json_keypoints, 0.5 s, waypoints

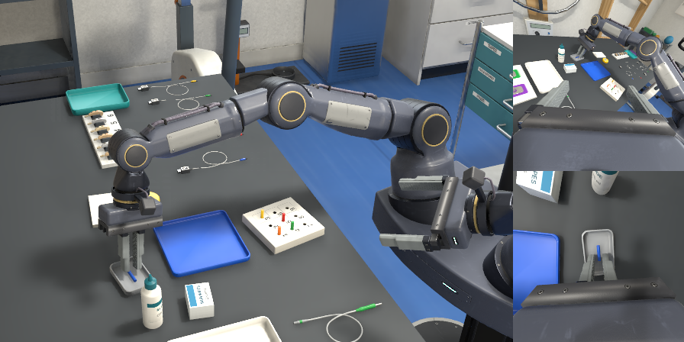R 720 -259 29, 17 24 -96, 99 -1 17, 14. L 391 82 249, 45 -82 -34, -79 -55 27, 110. Camera 1126 746 972, -47 -68 -56, -84 54 3
{"right": {"points": [700.0, -287.1, 143.8, 703.2, -258.4, 26.0, 736.9, -258.7, 31.8]}, "left": {"points": [336.4, 180.9, 290.2, 339.6, 46.5, 266.9, 442.2, 118.0, 231.3]}}

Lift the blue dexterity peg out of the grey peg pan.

{"right": {"points": [701.2, -284.9, 132.4, 711.5, -256.3, 15.8, 731.5, -256.5, 19.3]}, "left": {"points": [336.2, 180.9, 290.2, 339.4, 46.5, 266.9, 442.1, 118.0, 231.4]}}
